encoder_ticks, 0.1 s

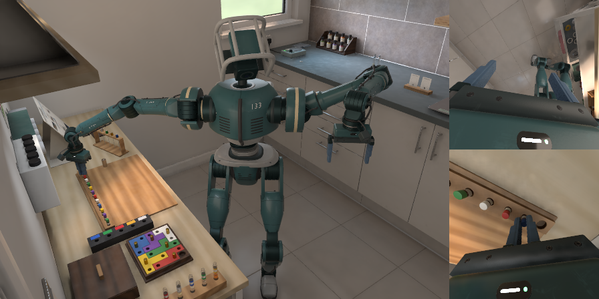R joints 105 110 -129 45 -76 69 -56, 60 -792 49, 0 0 -100, -18 -98 0, 12. L joints -1 116 17 113 120 -93 28, 345 380 355, 0 0 -100, 0 -100 0, 110. Torso joints 381. Base. Camera 1408 141 1013, -85 -14 -51, -14 99 -4
3246,3305,585,2560,1182,2833,1410,12,2035,3371,2241,3330,3415,990,2364,110,381,0,0,2048

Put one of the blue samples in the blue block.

3236,3307,599,2566,1179,2837,1413,8,2035,3370,2241,3330,3415,990,2364,110,381,0,0,2048
